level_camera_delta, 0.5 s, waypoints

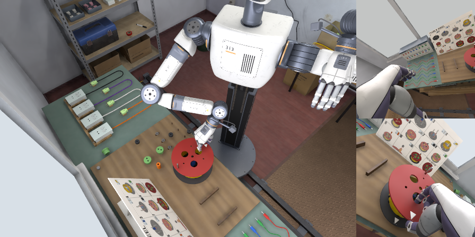R 61 1054 581, 0 100 0, -78 1 -63, 26, tips 15 18 124, 16 74 125, 6 45 63, -10 42 56, -22 42 51. L 422 609 522, 0 100 0, 46 0 89, 96, tips 15 12 123, 21 -106 124, 4 -106 125, -13 -107 122, -28 -104 102. Base. Camera 1177, -5 81 58, 100 7 0

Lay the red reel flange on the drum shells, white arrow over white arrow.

R499506501495500503485t503529492i503471491m500500500r500499501l501499501 L499500500 B501500500
